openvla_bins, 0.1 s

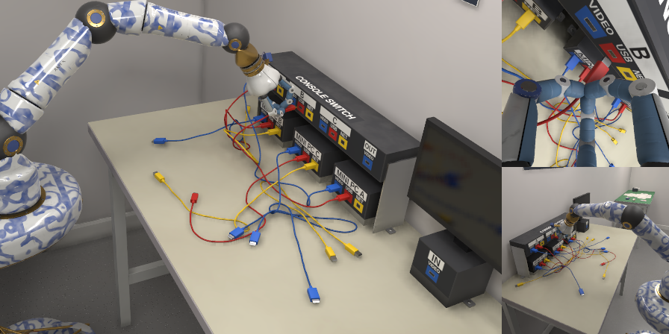R 84 -151 1627, 49 65 58, 63 19 -75, 0, tips 0 -8 133, 7 3 131, -5 6 134. Base. Camera 909, 7 -84 -53

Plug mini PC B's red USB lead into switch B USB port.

130 129 128 128 128 128 0 128 128 128 128 128 128 128 128 128 128 128 128
